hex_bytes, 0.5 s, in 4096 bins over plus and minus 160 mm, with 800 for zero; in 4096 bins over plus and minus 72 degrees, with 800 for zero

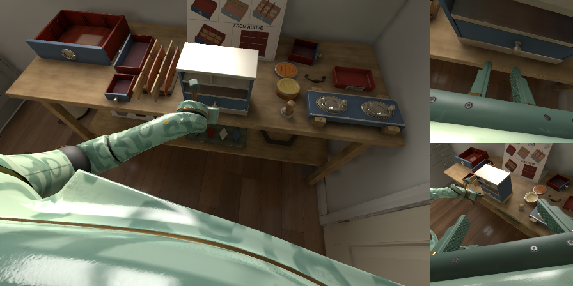R 420 167 173, -56 45 69, 77 -1 63, 110. L -36 560 426, 11 74 66, 99 1 -17, 32. Base. Head 19 62. Camera 650, 0 88 47, 100 0 0

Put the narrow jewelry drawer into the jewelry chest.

8037FD8038008008000008007FC801800800800B6877FD3B7FE800800
